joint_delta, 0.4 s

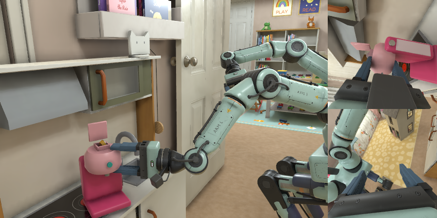R joints -35 44 4 61 22 92 94, 281 177 253, -65 44 -62, 72 63 -30, 94. L joints 55 41 -14 73 -32 -58 -58, 340 790 157, 81 59 0, 0 0 -100, 58. Torso joints 25. Camera -236 1169 464, 69 -68 -24, -71 -71 -2

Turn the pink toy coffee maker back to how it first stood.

R500499500501500500500500 L414458492569773570297490
